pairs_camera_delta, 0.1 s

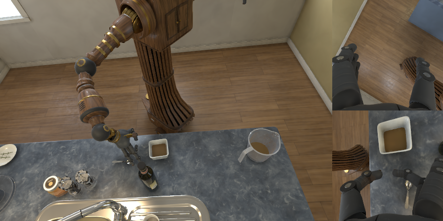R -148 167 1034, 55 32 77, 9 89 -44, 20, tips 0 -20 129, 23 100 131, 0 18 130, -23 102 129. L 507 -655 1149, 36 79 50, -86 48 -14, 126, tips 0 76 145, 23 -74 147, 0 -74 147, -23 -74 147. Camera 1022, -10 -59 -80

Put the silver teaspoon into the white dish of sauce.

R: position x=-40 y=+30 z=+10 rotation rx=-3.3 ry=-4.6 rz=+5.7 grip=+1 thumb thumb_x=+0 thumb_y=+0 thumb_z=+0 index index_x=+0 index_y=+3 index_z=-3 middle middle_x=+0 middle_y=+1 middle_z=+1 ring ring_x=+0 ring_y=+1 ring_z=+0 | L: position x=+0 y=+0 z=+0
